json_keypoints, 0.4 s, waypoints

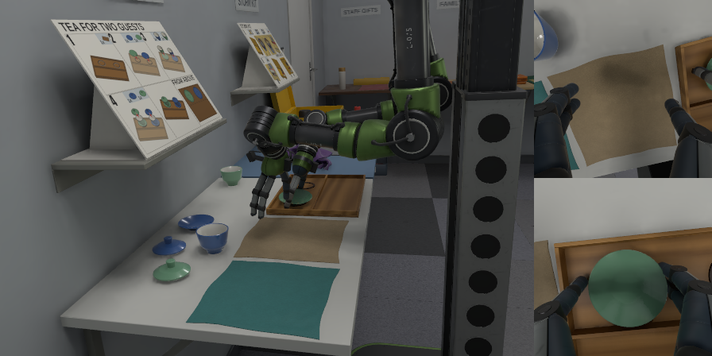R 390 -139 26, 34 -3 -94, -2 -100 2, 96, tips 0 -59 146, 12 53 147, -12 55 146. L 394 77 88, 16 -6 -99, -35 -94 0, 119, tips 0 69 146, 12 -68 147, -12 -68 147. Base. Camera 93 1190 511, 26 -92 -29, -97 -25 -7
{"right": {"points": [348.3, -136.0, 138.7, 390.5, -81.2, 24.7, 388.6, -197.2, 27.3], "thumb": [0.0, -58.8, 145.9], "index": [11.5, 53.4, 146.7], "middle": [-11.5, 55.3, 146.1]}, "left": {"points": [374.5, 84.4, 206.1, 369.5, 11.7, 88.1, 417.9, 142.5, 87.8], "thumb": [0.0, 68.6, 145.7], "index": [11.5, -67.9, 146.5], "middle": [-11.5, -67.9, 146.5]}, "base": [0.0, 0.0, 0.000]}

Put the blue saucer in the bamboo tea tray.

{"right": {"points": [348.6, -136.2, 138.3, 391.0, -68.8, 24.2, 388.7, -209.6, 27.1], "thumb": [0.0, -68.8, 145.9], "index": [11.5, 68.4, 146.5], "middle": [-11.5, 68.8, 146.6]}, "left": {"points": [374.4, 84.4, 206.1, 369.5, 11.3, 88.1, 418.1, 142.6, 87.8], "thumb": [0.0, 68.7, 145.6], "index": [11.5, -68.3, 146.4], "middle": [-11.5, -68.3, 146.4]}, "base": [0.1, 0.0, 0.000]}
